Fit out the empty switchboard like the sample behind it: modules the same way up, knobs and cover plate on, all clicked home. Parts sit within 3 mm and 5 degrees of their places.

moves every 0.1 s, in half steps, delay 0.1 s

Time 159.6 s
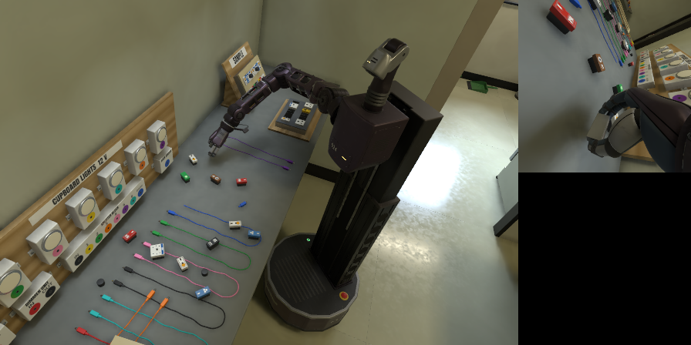C544 R480739534472595512464501407039t512512604i520564605m505564605r491535547l482535543e550664578

R520494476477500443500
R527494472472500429500
R528492468468500420500t502513498r500501500
R530494468470500419500
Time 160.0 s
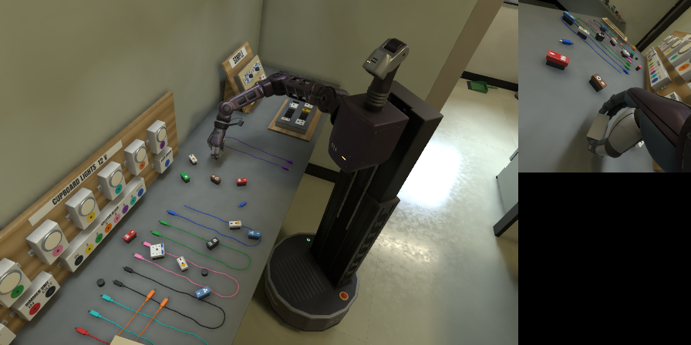C544 R486738528517598494464500407039t512512604i520564605m505564605r491535547l482535543e544674572

R527500472474500428500e450548433
R524510477479500443500e448520440
R515518487487500466500e461506456
R507524496495500485500e475506467
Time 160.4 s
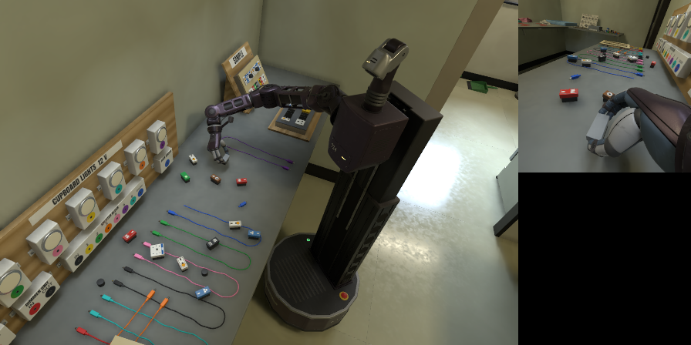C544 R492739523554581479464500407039t513512604i520564605m505564605r491536547l482535543e535679560

R504526499e487508478
R502522499e492508484
R502516499e496506489
R502508499
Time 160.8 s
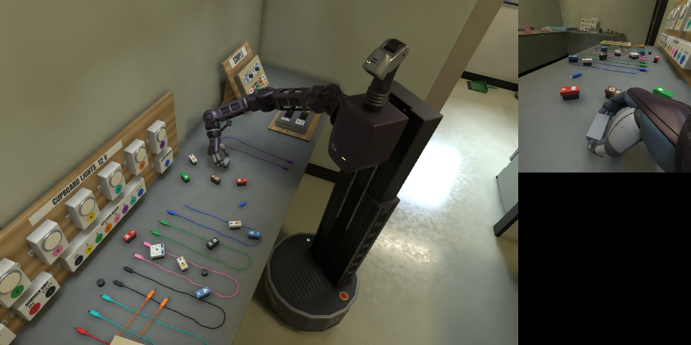C544 R492744523556580479464500407039t513512604i520564605m505564605r491536547l482535543e533681556

hold
R502500500
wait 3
Rt500513498m500494498
hold
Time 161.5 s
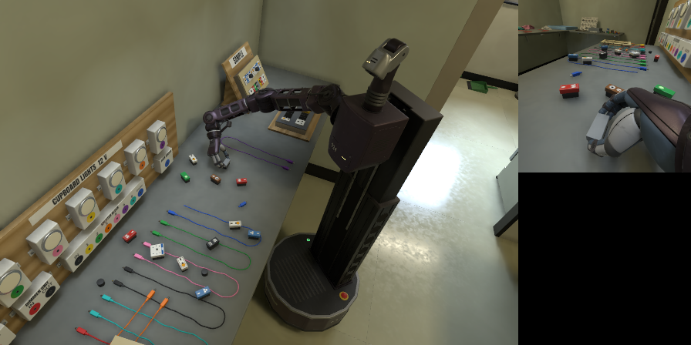C544 R492745523556580479464501407039t513512604i520564605m505564605r491536547l482535543e533681556

R504498499
hold
hold
R502500499
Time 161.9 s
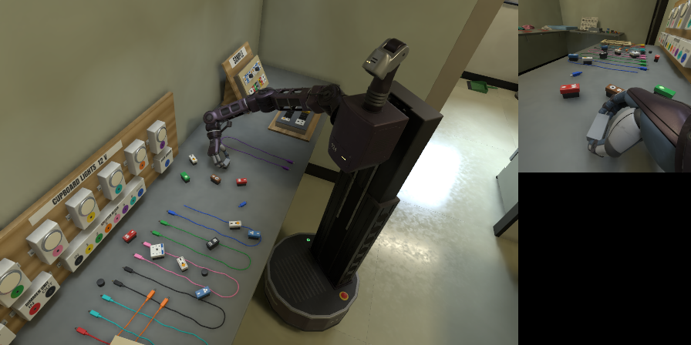C544 R492745523556580479464501407039t512512604i520564605m505564605r491536547l482535543e533681556

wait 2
Rt501506500i499497500m500497500
Rt501500500i500499500m500499500
Rt500498500i500502500m500502500
Rt500496500i500504500m500504500
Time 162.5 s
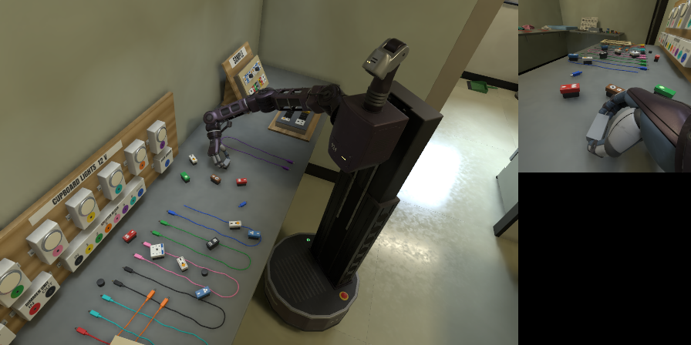C544 R492745523556580479464501407042t512510604i520565605m505565605r491536547l482535543e533681556

R502498499t500491500i500511500m500511500r500500501l500500501
Rt500492500r500497503l501497503
Rt500495500r500498505l500499503
Rt500499500r500499503l501499505
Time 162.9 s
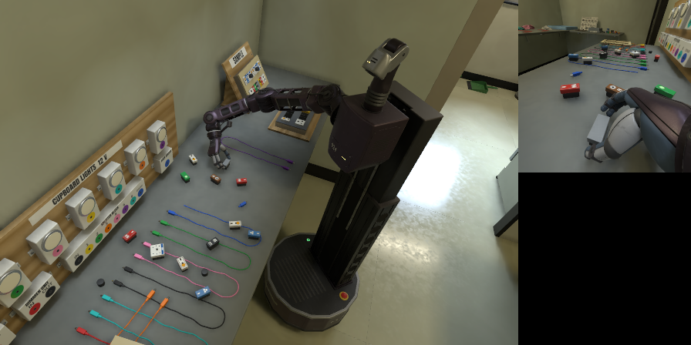C544 R492745523556580479464501407060t512502604i520575605m505575605r491534550l482533545e533681556

R502494499r500500502l500500504
R502488499r500501503
R502478499501500502500t501504500i500498500m500498500r500500504l500499502
R502468499501500506500t501508500i499496500m500496500r500500502l501500500
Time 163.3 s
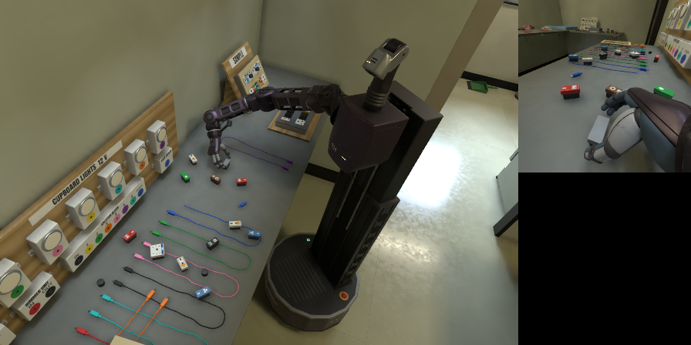C544 R492742523556580479464501407059t512503604i520575605m505575605r491534553l482533549e534680558

R504462499506500518500t500503500i500498500m500498500r500500502l501500501
R507462497514500536500t500499500r500500501
R509462496522500555500
R511462496525500566500t500498500
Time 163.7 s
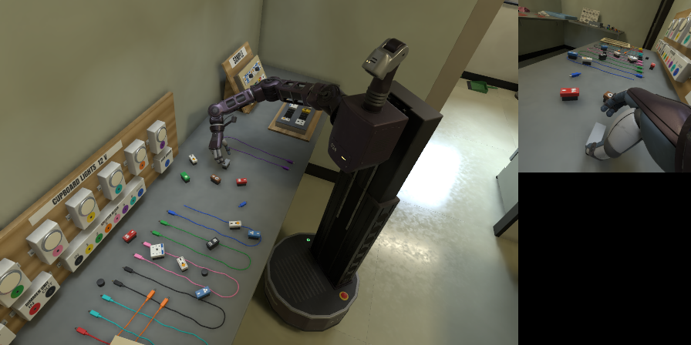C544 R492736524535593488464501407055t513506605i520573605m505573605r492534555l482533550e541669570

R512464495523500561500
R510474492516500547500
R506484493510500529500
R501494494503500513500
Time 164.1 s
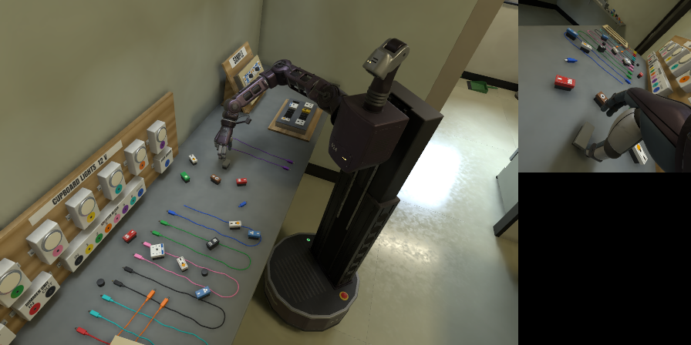C544 R493730524502600500463501407055t513505605i520573605m505573605r492534555l482533550e548658578

hold
R500500498
hold
R502500499
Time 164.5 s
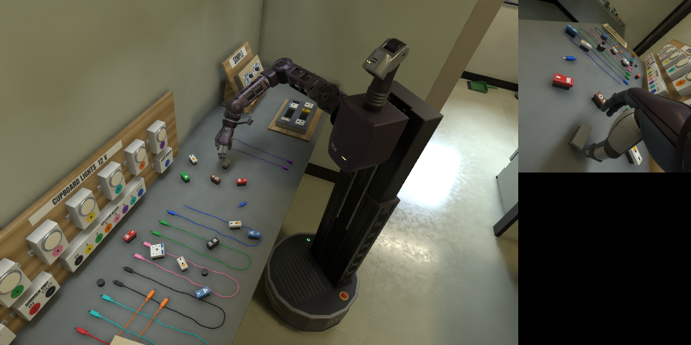C544 R493730523500600500464500407055t513505605i520573605m505573605r492534555l482533550e549657579

R502508499502498500500
R502518499
R502520499500498500500
R502518499500498500500
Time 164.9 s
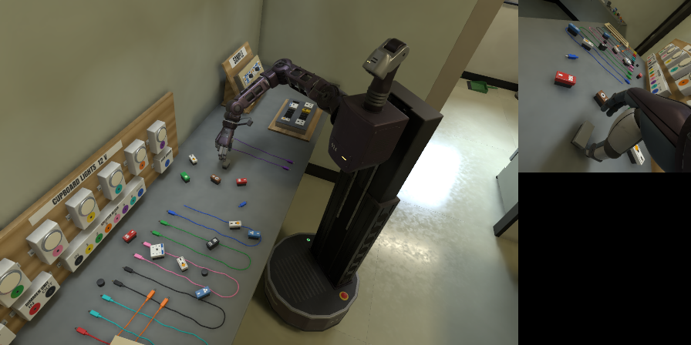C544 R493733524500600500465500406055t513505605i520573605m505573605r492534555l482533550e548659578

R503510497
hold
hold
hold
R500508498
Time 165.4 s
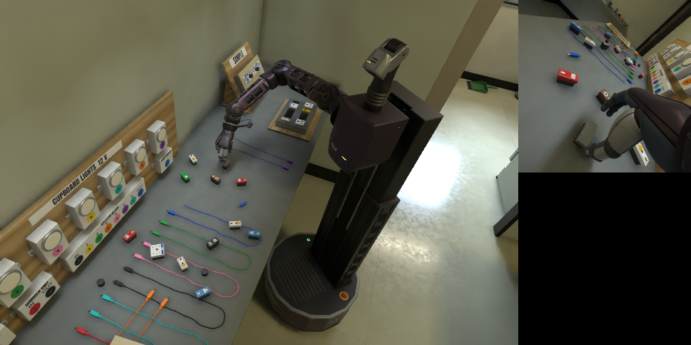C544 R493735523500600500465500406055t513505605i520573605m505573605r492534555l482533550e548660578

R500520498
R502534499
R502542499
R500538498
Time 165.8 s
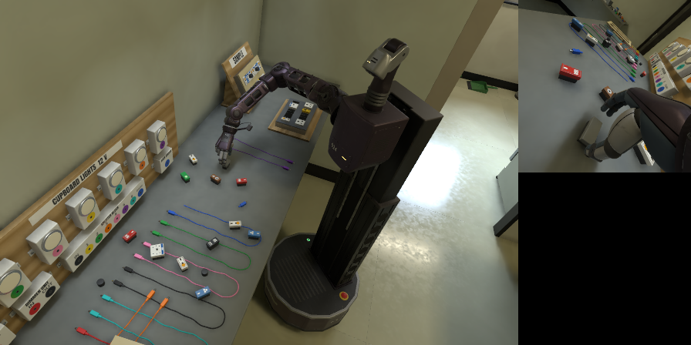C544 R493741523500600500465500406055t513505605i520573605m505573605r492534555l482533550e547663577

R500524498t500506500i500494500m500494500
R502512499t500512500i500488500m500488500
R502504499i500488500m500488500
R500502498t500501500i500499500m500499500
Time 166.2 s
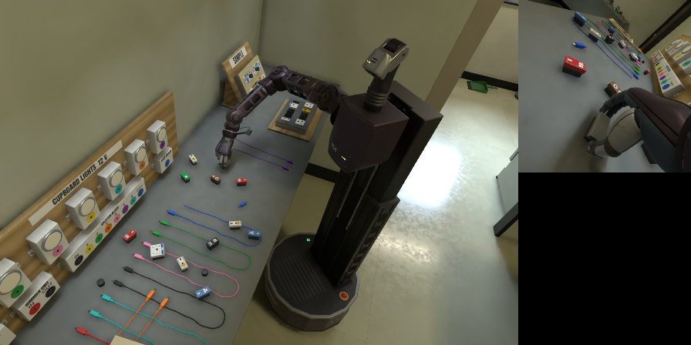C544 R493745524500600500465500406040t513512605i520565605m505565605r492534555l482533550e546665576

R500502498t500505499i499500499m500500499r500500499
Rt501510499i499498500m500498499r500500497l500500498
Rt501512499i499495500m500495499
Ri500495500l501500498
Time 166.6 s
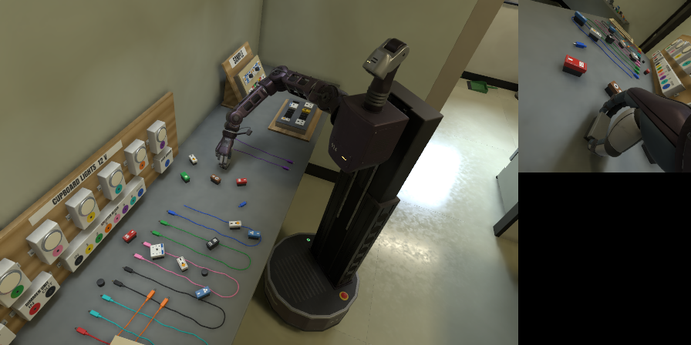C544 R493745524500600500465500406040t513513604i520566605m506566605r492534553l482533548e546665576

Rt501512498i500492499m500493499r500500498l501500498
Rr500500498
R500492498r500500498l500500498
R500476498r500500498l500500498
R500446498
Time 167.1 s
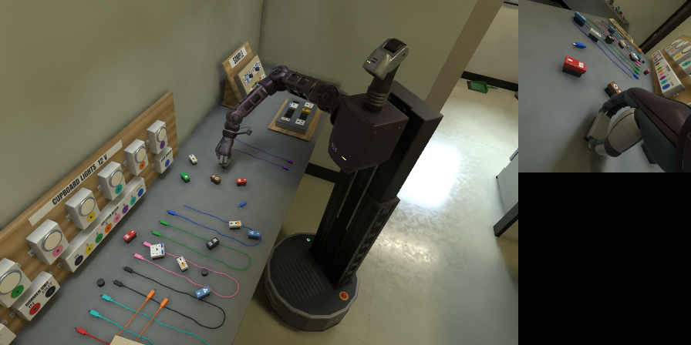C544 R493743524500600500465500406039t513513604i520565605m506565605r492534550l482533546e547664576

R500414498i499494499r500500498l500500498
R502404499
R503416497
R502448499
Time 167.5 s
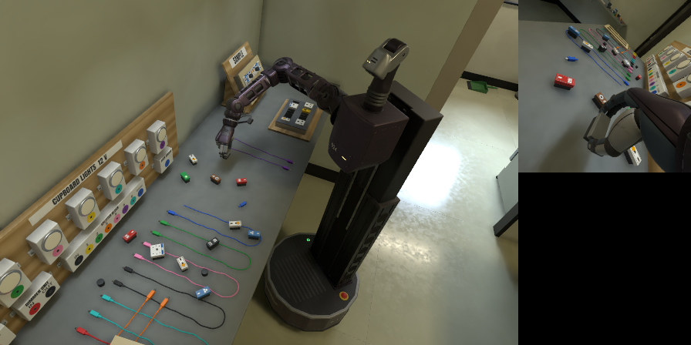C544 R493726524500600501465500406039t513513604i520565605m506565605r492534549l482533544e550655579

R500476498t500513498r500501499l500501499
hold
hold
hold
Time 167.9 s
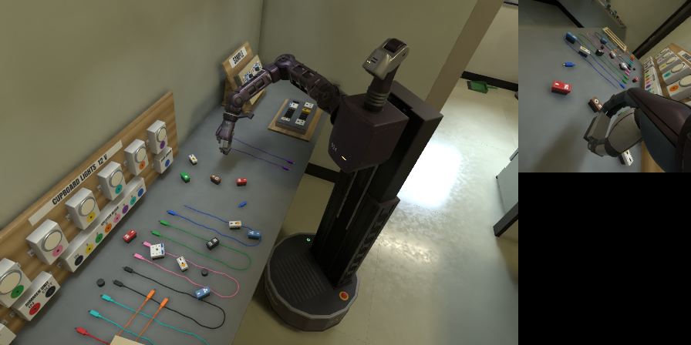C544 R493723524500600500465500406039t512513604i520565605m506565605r492535548l482534543e550654580

R500500498
Rt501513498r500501499l500501500 B499500499
B495501492
B487504480
B477508465
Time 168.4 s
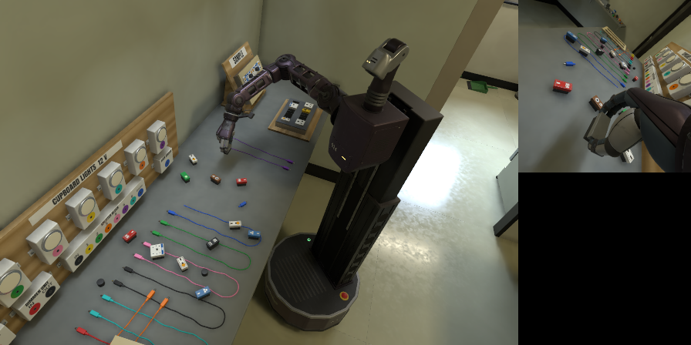C544 R498724529501600500461501408039t512513604i520565605m506565605r492535547l482535543e555654582

B468511451
B461513440
B457515433
B454516428
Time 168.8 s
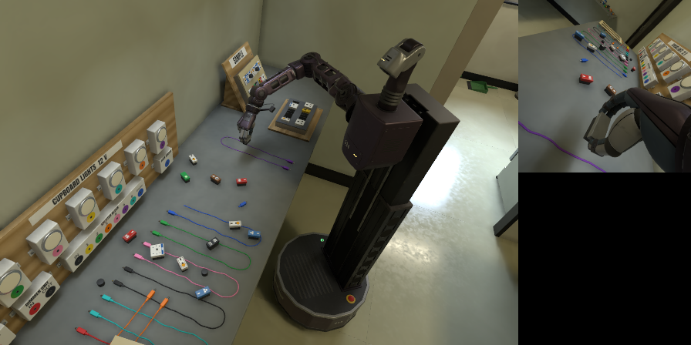C544 R523723549500600500448500415039t512513604i520565605m506565605r492535547l482535543e589654593

B452517425
B453517427
B457516432
B462514440
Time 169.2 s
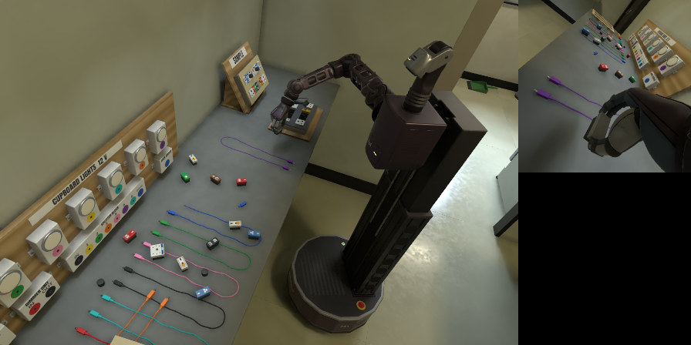C544 R561723569500600500430500428039t512513604i520565605m506565605r492535547l482535543e635654598

B469510452
B477507464
B486504478
hold
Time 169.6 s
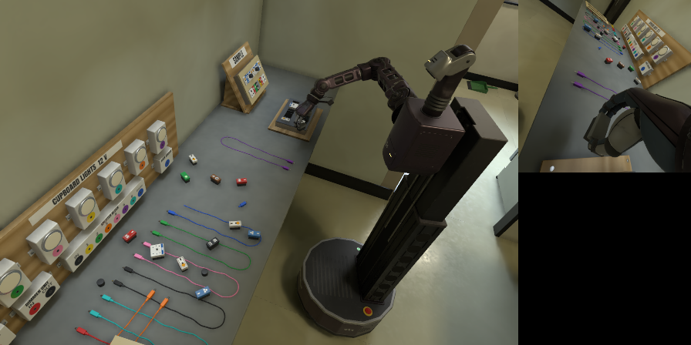C544 R582723576500600500423500437039t512513604i520565605m506565605r492535547l482535543e659654596

hold
R499502520500512500500 B500500500
R508500545500528500500
R521496577500548500500
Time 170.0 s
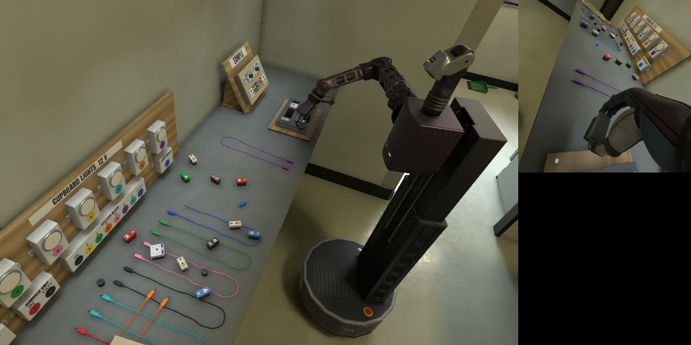C544 R582723581500600500417500444039t512513604i520565605m506565605r492535547l482535543e661652596

R523496602500566500500
R523498621502576500500t502513498m499493498r499501500
R520500622502576500500
R521500620502574500500
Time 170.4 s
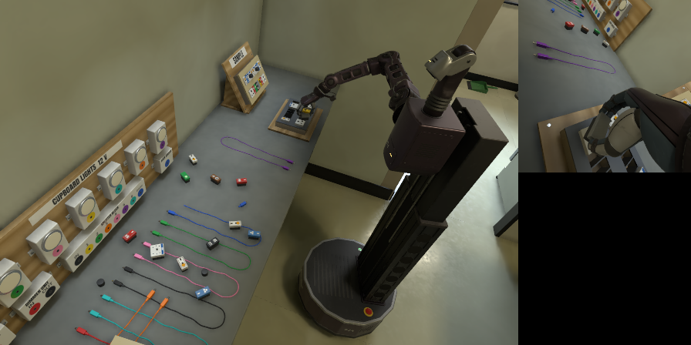C544 R587723604500600500400500490039t513513604i520565605m505565605r491536547l482535543e665645596

R521502618502572500500
R519510595500558500500
R512520569500544500500
R506526534502524499500
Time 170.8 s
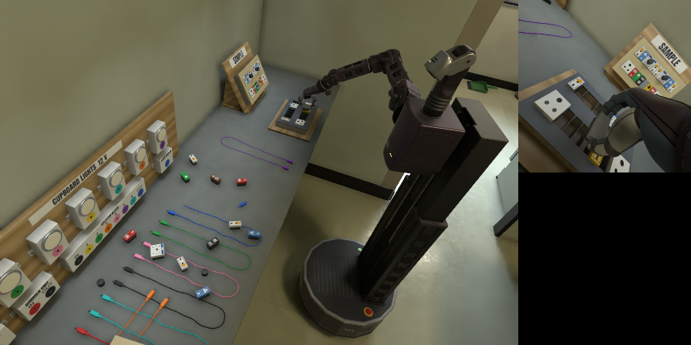C544 R591725624500600499405500532039t513513604i520565605m505565605r491536547l481535543e665645596

R502524511
hold
R499504496
hold
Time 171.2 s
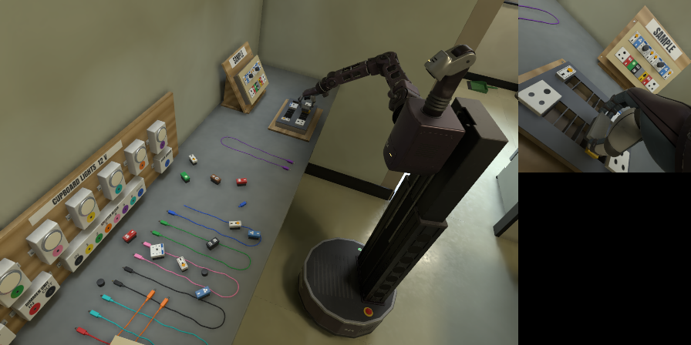C544 R591729626501600500406501535039t513513604i520565605m505565605r491536547l481535543e664648596

Rt500513498i500494499m500494499
hold
hold
hold
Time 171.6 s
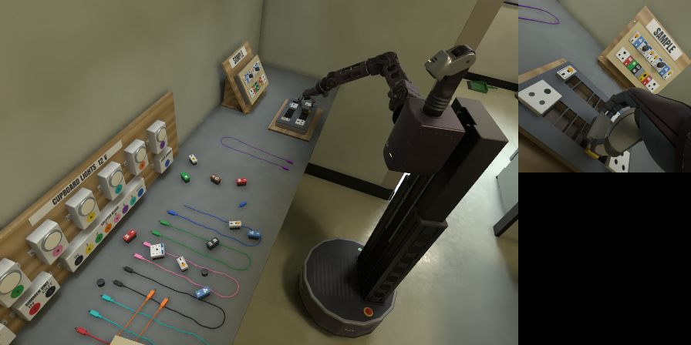C544 R591729626501600500406501535039t513513604i520565605m505565605r491536547l481535543e664648596

R497498495
hold
hold
hold
R500502498500502502500
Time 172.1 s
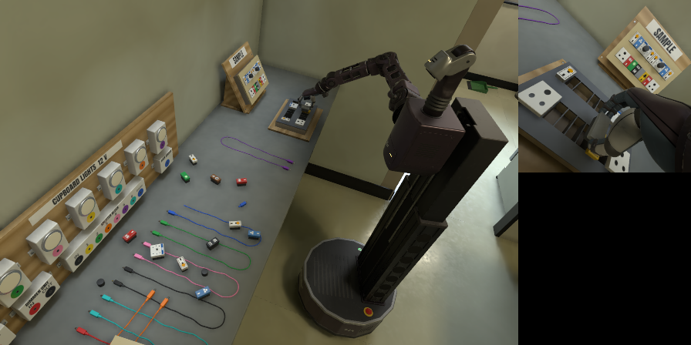C544 R591728626500600500406500535039t513513604i520565605m505565605r491536547l481535543e664648596

R502506499
R505512497
R505518497502502500500
R503522497
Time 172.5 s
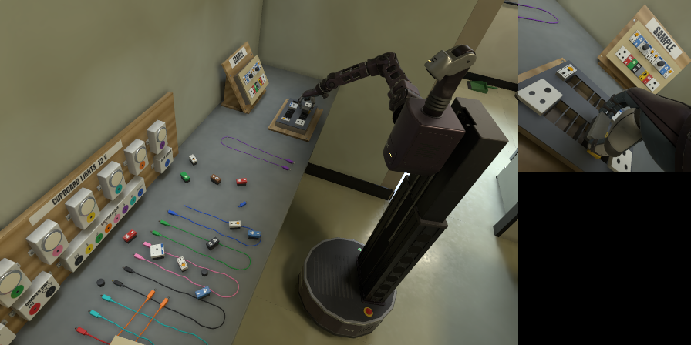C544 R591731626500600500407499536039t513513604i520565605m505565605r491536547l481535543e663649596

R501522496
R501516496
R499510496
hold
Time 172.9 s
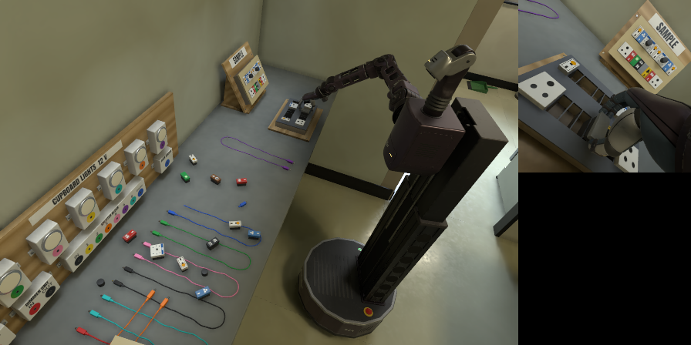C544 R592735626500600501407499537039t513513604i520565605m505565605r491536547l481535543e663651596

hold
hold
R499502498
R499504498t500510499i500496500m500495499
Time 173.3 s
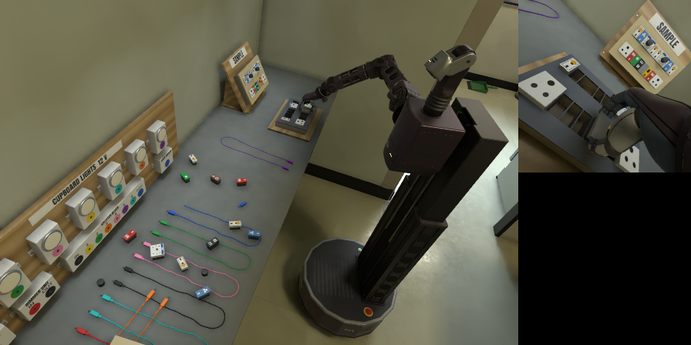C544 R592735626499600501407499537039t513513604i520565605m505565605r491536547l481535543e663651596

R499506498t500503500i500499500m500498500
Rt500499500i500501500m500501500
R501500496t500497500i500503500m500503500
R501494496t500496500i500505500m500505500
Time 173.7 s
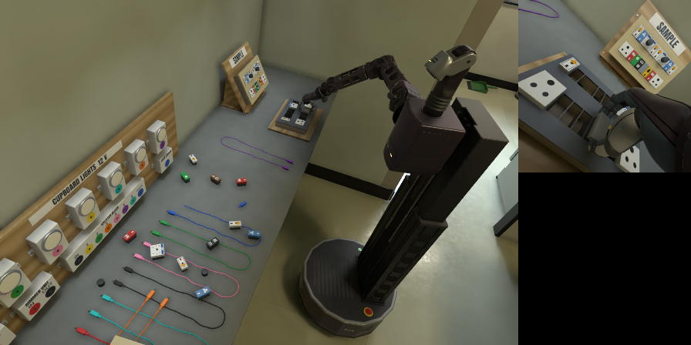C544 R592735626499600501407499537043t512510604i520566605m505566605r491536547l481535543e663651596

R499478498
R499464496t500507500i500493500m500493500r501498508l501498507
R501472496t500513500i500488500m500488500
R501490496t500513500i500488500m500488500r500498507
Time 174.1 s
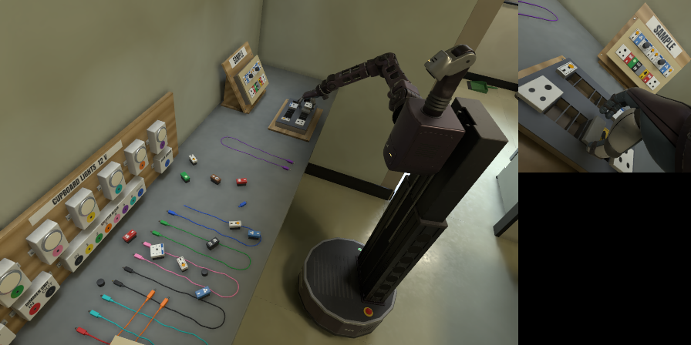C544 R592730626499600501407499537036t512514605i520563605m505563605r492534553l482533548e664648596

R501500496t500512500i499494500m500493500
R501502496t500504500i499495500m500495500
R501502494t500504500i500496500m500496500
R501502494500500502500t500502499i500498499m500498499
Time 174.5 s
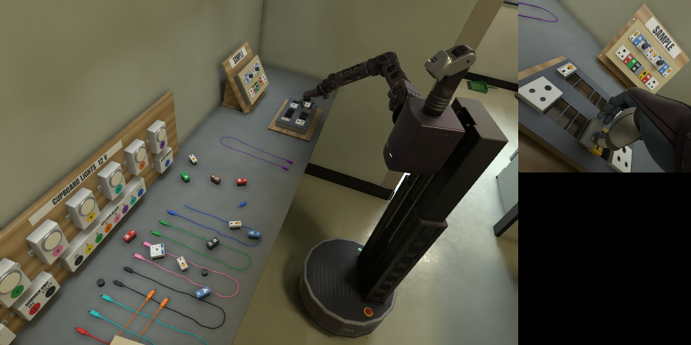C544 R592731626499600501407499537019t512523605i520556606m505554605r491534555l482533550e664648596

R501504496t501507498i500496499m500497499r500500499l500500499
R501506496t501510497i499494498m500496498r500500497l500500498
R501510496t501509497l501500498
R501518496l501500498
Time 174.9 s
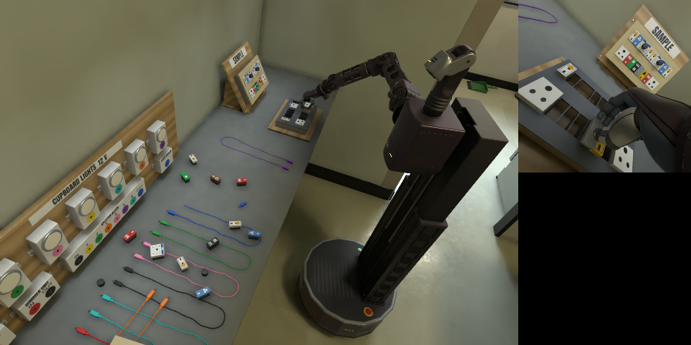C544 R592731626498600500407498537007t513532602i520555605m505550604r491534553l482533548e664648596

R503524497r500500498l501500498
R507528497r500500498
R507530496r500500498l500500498
R507524496r500500498l500500498
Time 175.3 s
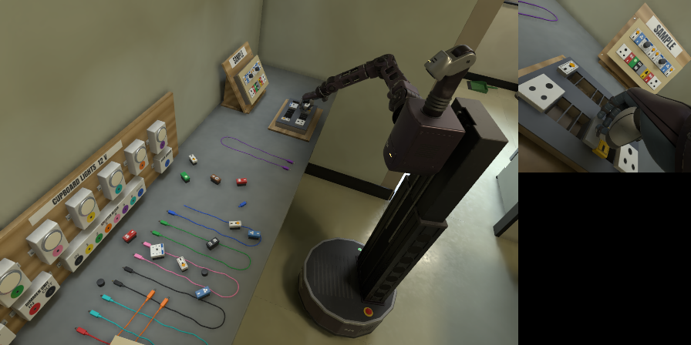C544 R591734626497600501407497537006t514535601i520557605m505550603r492533551l482533546e663651596

R508528494t500499501r500500498
R507534496r500501498l500501498
Rr500501498
R508526494
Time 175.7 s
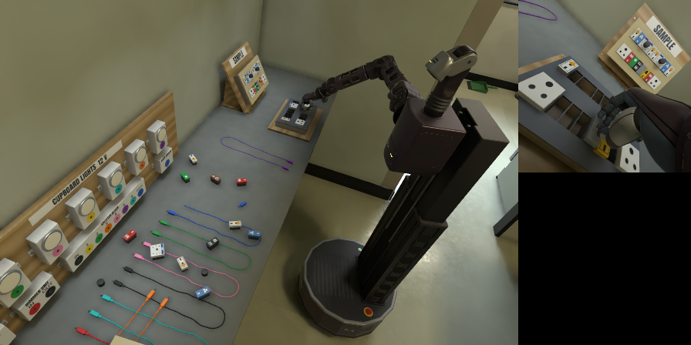C544 R591735626496600501407496537005t514537600i520559606m505551603r492534548l482534544e662652596

R508510494t499495502i499492498m500500501r500500501l500500501
R508492494t499490504i499495499m500502502l500500503
R506488493t499486504i500497499m500504502r500500504l501498504
R506490493t499486504m500505502r500500504l500499505
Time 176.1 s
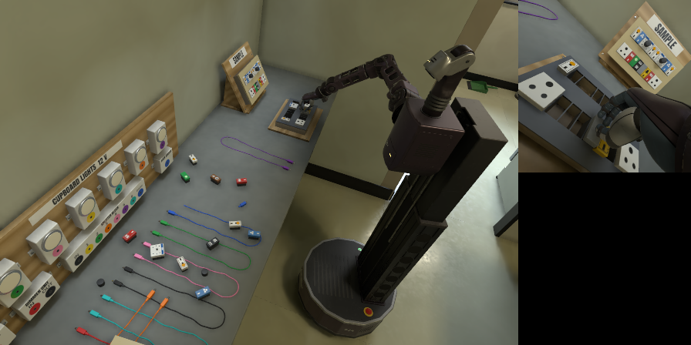C544 R592734626498600500407498537013t513530603i520559606m505553604r492534550l482533546e663650596

Ri500496500
Rt500497500l500500502
Ri499494499r500500502
R501498496t500505500i499495499m500499500r500500502
